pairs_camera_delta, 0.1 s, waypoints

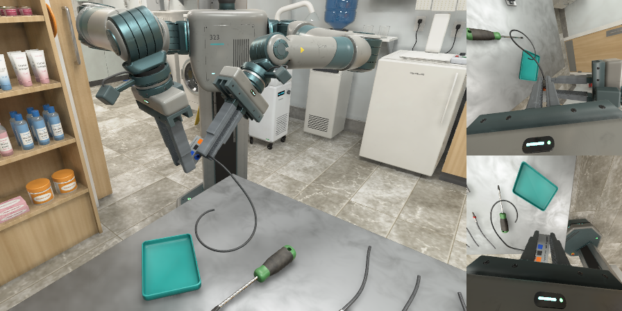R -103 13 633, 20 79 58, -63 -35 69, 29. L -53 -8 623, -52 84 -16, -54 -47 -70, 8. Camera 496, 0 -89 -45

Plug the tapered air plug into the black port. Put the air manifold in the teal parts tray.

R: position x=-1 y=+0 z=+2 rotation rx=+0.1 ry=-0.1 rz=-0.1 grip=-10 | L: position x=+0 y=+0 z=-1 rotation rx=+0.1 ry=+0.1 rz=+0.0 grip=+13
